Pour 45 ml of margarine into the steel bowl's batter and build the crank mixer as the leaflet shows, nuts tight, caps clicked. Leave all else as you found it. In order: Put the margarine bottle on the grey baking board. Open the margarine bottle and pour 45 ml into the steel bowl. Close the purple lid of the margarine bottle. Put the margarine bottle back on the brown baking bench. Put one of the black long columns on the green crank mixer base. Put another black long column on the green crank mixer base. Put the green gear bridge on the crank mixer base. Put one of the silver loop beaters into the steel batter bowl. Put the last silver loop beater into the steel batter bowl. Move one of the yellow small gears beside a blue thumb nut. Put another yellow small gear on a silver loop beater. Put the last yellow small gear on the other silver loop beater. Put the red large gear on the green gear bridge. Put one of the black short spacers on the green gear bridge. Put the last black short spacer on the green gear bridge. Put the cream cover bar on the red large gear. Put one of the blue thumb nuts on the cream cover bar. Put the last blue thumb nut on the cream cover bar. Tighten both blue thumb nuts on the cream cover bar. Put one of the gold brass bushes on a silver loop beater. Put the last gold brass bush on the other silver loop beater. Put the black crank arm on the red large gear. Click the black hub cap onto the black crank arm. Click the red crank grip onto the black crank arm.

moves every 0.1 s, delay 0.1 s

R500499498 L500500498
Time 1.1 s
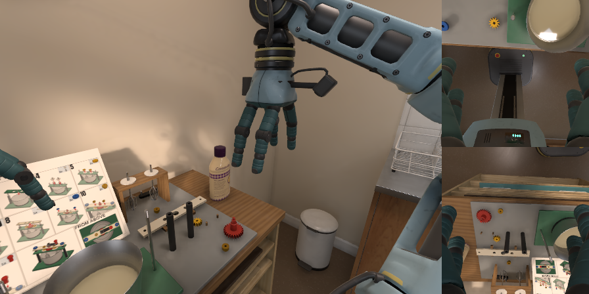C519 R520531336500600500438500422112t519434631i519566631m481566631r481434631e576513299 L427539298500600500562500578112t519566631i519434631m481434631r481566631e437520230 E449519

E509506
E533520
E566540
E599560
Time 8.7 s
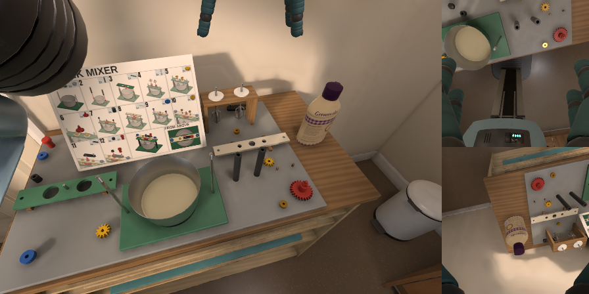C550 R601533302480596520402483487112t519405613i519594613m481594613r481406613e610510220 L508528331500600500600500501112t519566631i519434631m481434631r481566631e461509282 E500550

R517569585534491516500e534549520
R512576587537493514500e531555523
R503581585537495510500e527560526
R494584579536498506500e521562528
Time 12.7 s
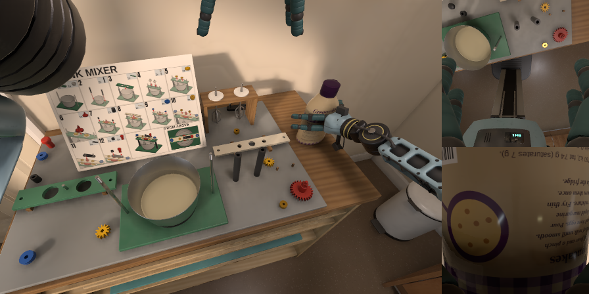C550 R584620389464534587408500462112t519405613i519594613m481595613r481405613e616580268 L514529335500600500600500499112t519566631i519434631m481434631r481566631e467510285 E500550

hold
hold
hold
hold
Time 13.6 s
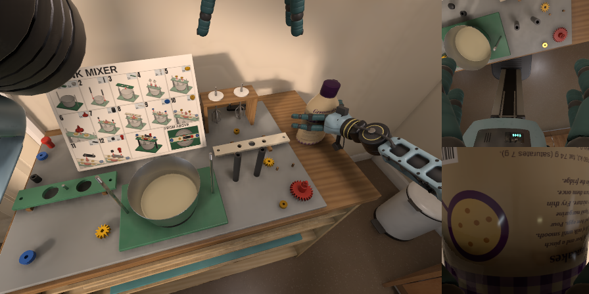C550 R584620389464534587408500462112t519417621i519585620m481595613r481405613e616580268 L514529335500600500600500499112t519566631i519434631m481434631r481566631e467510286 E500550

Rt500511507i500490506
Rt500512508i500490506
Rt500512505i500486506
Rt500503501i500487505
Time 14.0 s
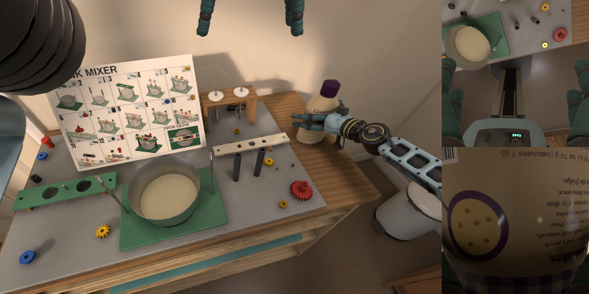C550 R584620389464534587408500462112t519430629i519573627m481595613r481405613e616580268 L514529335500600500600500499112t519566631i519434631m481434631r481566631e467510286 E500550

Rt500501500i500499500m500498501r500501501
Rt500509504i500490504m500489509r500510508
Rt500521506i500477506m500480514r500520514
Rt500527506i500465507m500476515r500527517
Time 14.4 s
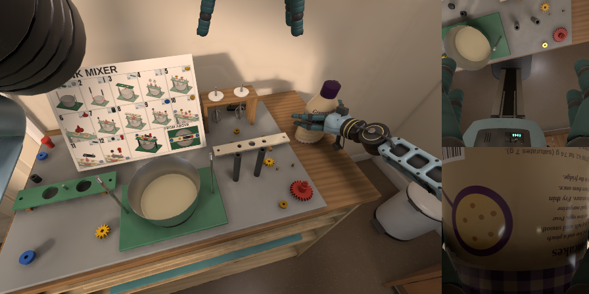C550 R584620389464534587407500462112t519434631i519569629m481589617r481410617e616580268 L514529335500600500600500499112t519566631i519434631m481434631r481566631e467510285 E500550

Ri500465507m500483510r500523513
Ri500464506m500492505r500514507
Ri500466506m500497502r500506503
Rt500522504i500465506m500498502
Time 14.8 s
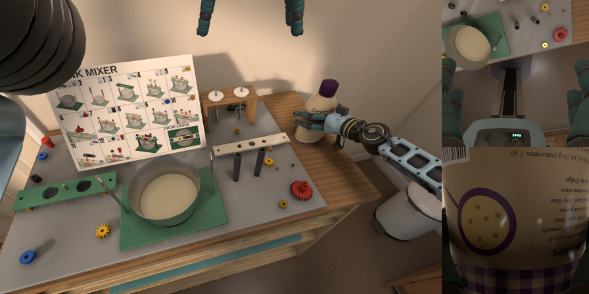C550 R584620389464534587407500462112t519438632i519566630m481576626r481429629e616580268 L514529335500600500600500499112t519566631i519434631m481434631r481566631e467510286 E500550

hold
Ri500464506m500498501r500503502
R499493500
R498479500t500523504m500499500r500503501
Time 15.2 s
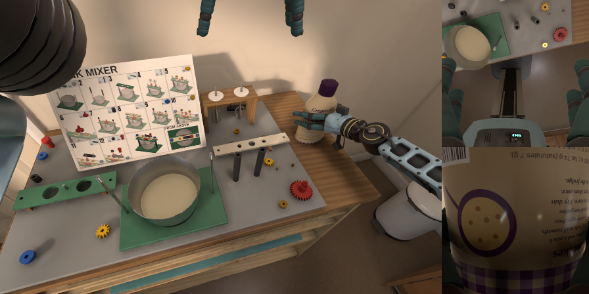C551 R581618386464534587408500461112t519439632i519566630m481578625r481428629e613578265 L511528331500600500600500500112t519566631i519434631m481434631r481566631e464509282 E500550

R497464496500499500500
R496455487500497500500i500462506m500502499r500502501
R493455476500495500500
R490460467500493500500
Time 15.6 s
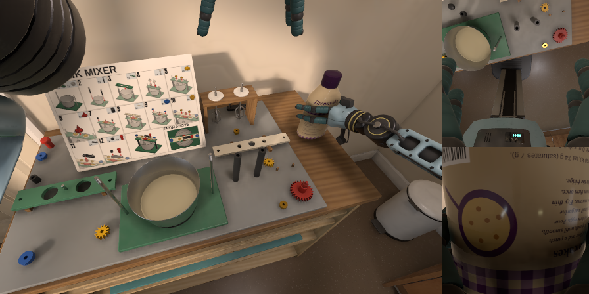C550 R583606385462534586409500459111t519439632i519566630m481579624r481429629e621568265 L514529334500600500600500499112t519566631i519434631m481434631r481566631e467510285 E500550

R486466462500491500500t500523504i500461505r500501500
R483470460500489499500
R480474459500487499500t499524504i500460505r501500500
R477479458500485500500
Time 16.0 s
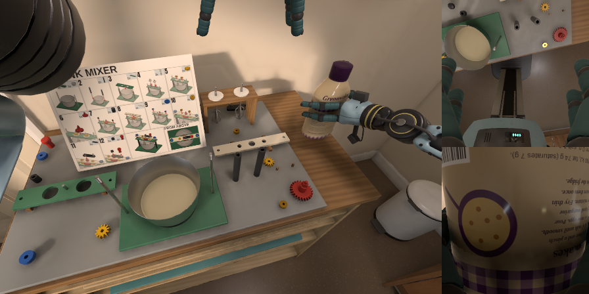C550 R579597374454534582413500451111t519439632i519566630m481580624r481430629e627562255 L514529335500600500600500499112t519566631i519434631m481434631r481566631e467510285 E500550

R475484460501483500500i500460505r500498499
R473489463501482500500
R473494467501481500500
R473497468500481500500t500524504i500459505r500513505
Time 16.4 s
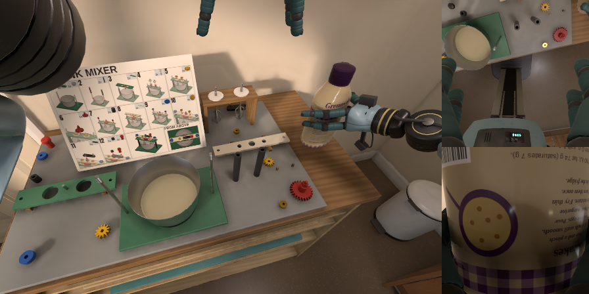C550 R571593360439534572424500435110t518439632i519565630m481580624r481428628e629559249 L514529335500600500600500499112t519566631i519434631m481434631r481566631e467510286 E500550

R473498469500481500500
R473498469500481500500
R473497468500481500500t500525504r500504502
R474498468500481500500
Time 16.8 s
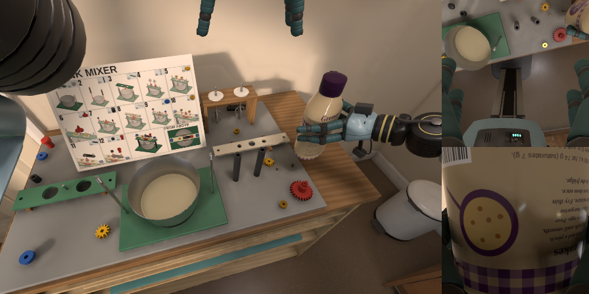C550 R560592348423534554443500418110t519440632i519566630m481580624r481434631e629559247 L514529335500600500600500499112t519566631i519434631m481434631r481566631e467510285 E500550

R474498468500481500500
R473498469500481500500
R473498469500481500500t500524504i500458505r500506502
R473498469500482500500
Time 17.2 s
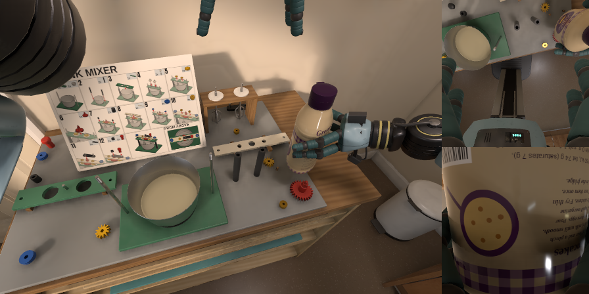C550 R552592338414534538460500408110t519440632i519566630m481580624r481433631e629560248 L514529335500600500600500499112t519566631i519434631m481434631r481566631e467510286 E500550

R473499469500482500500
R473499469500482500500
R473499469500481500500
R473500470500481500500
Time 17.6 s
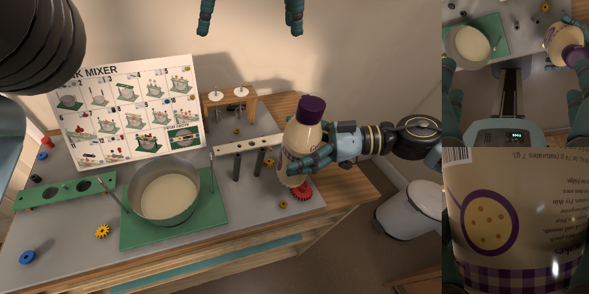C550 R541592326407534515484500401110t519440632i519566630m481580624r481435631e628562251 L514529335500600500600500499112t519566631i519434631m481434631r481566631e467510286 E500550

R470503475500482500500
R466509481500482500500e489517526
R464513487500483500500e484521532
R466515492500485499500e482522531
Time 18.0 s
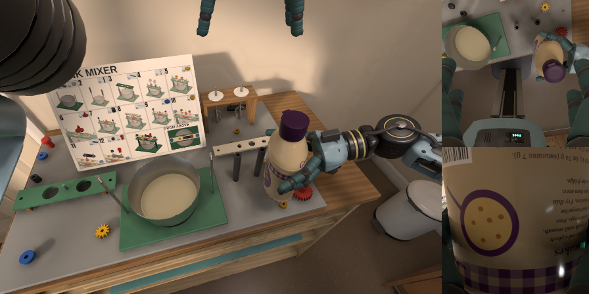C550 R530595318406533494507500400110t519440632i519566630m481580624r481435631e624568259 L514529335500600500600500499112t519566631i519434631m481434631r481566631e467510286 E500550

R473512495500490499500r500506502
hold
hold
R499499498
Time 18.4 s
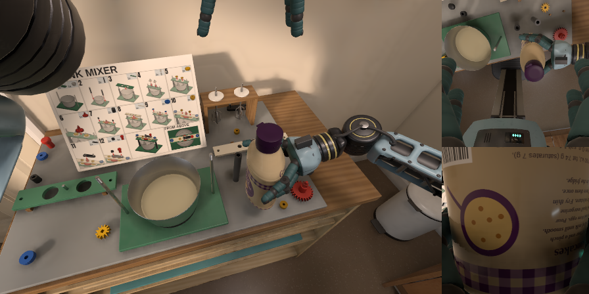C550 R523599317407534485516500401109t519440632i519566630m481580624r481435631e621573264 L514529335500600500600500499112t519566631i519434631m481434631r481566631e467510285 E500550

hold
hold
hold
hold
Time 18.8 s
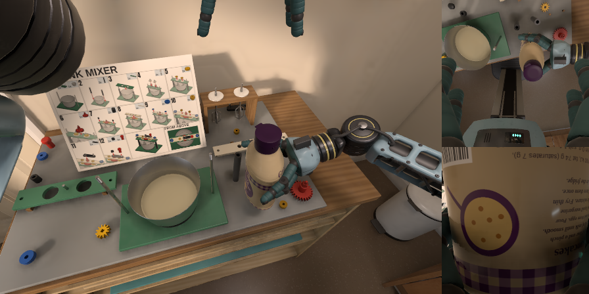C550 R523599317407534485515500401109t519440632i519566630m481580624r481435631e621573265 L514529335500600500600500499112t519566631i519434631m481434631r481566631e467510286 E500550

Rt500523504r500506503 L499501498500501499500
L503504498499503497500
L509508499498505494500
Ri500458505r500508503 L515512500498508490500
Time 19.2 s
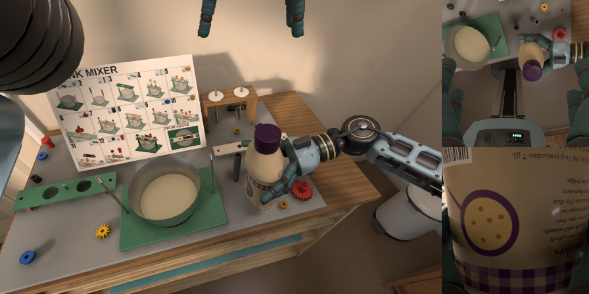C550 R523599317407534486515500401110t519441633i519566630m481580624r481434631e621573264 L515530335502600499600498497112t519566631i519434631m481434631r481566631e466511286 E500550

L522515500497511485500
L528517498496513481500
L534518494494515476500
L540516490493516471500e483515516
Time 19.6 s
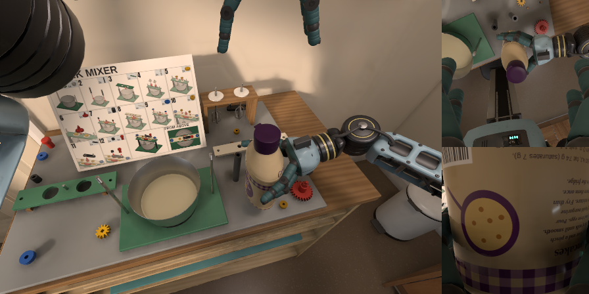C550 R523599317407534486515500401110t519441633i519566630m481580624r481435631e621573264 L526537335523597491595476482112t519566631i519434631m481434631r481566631e462514291 E500550

Rr500509503 L544511486493516466500e480517518
L546503482492514462500e477521518
L545492479491512457500e473525519
L541479478490509453500e470529519
